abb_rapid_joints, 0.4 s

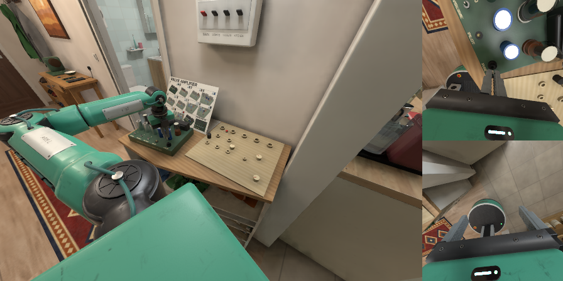R joints 84 38 -62 105 -88 115 -114, 551 -186 250, 0 0 -100, 0 -100 0, 110. L joints 89 117 -89 113 -89 89 -97, 276 663 119, 1 0 -100, 100 -6 1, 5. Torso joints 606. Base. Head 52 40. Camera 106 69 566, 47 60 -64, 79 -62 0
T_ROB_R: MoveAbsJ [84.1,38.4,-61.5,105.1,-88.1,115.1,-114.1], vmax, fine, tool0;
T_ROB_R: g_MoveTo 110.0;
T_ROB_L: MoveAbsJ [88.5,117.2,-88.7,113.1,-89.4,89.4,-97.3], vmax, fine, tool0;
T_ROB_L: g_MoveTo 5.3;
Set_torso [605.6];
Set_base [0.0,0.0,0.0];
Set_head [51.9,39.9];

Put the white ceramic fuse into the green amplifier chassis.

T_ROB_L: MoveAbsJ [87.9,117.1,-90.3,113.3,-90.0,87.2,-97.0], vmax, fine, tool0;
T_ROB_L: g_MoveTo 6.1;
